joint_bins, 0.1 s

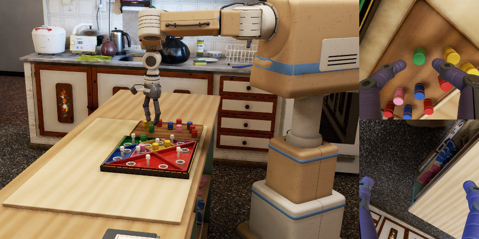R joints 125 1 -106 78 -84 37 74, 400 -89 1172, 0 0 -100, 0 100 0, 126, tips 0 -74 146, 0 74 147. L joints 88 60 -109 91 -68 -2 -56, 366 445 908, 1 0 -100, 100 5 1, 36, tips 0 27 146, 0 -26 147. Torso joints 593. Base. Camera -1087 1093 1430, 84 -45 -31, -46 -89 3

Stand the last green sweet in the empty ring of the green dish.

128 128 128 128 128 128 128 255 128 128 128 128 128 128 127 128 128 127 129 128 127 69 128 126 128 128 130 128 128 128 128 128
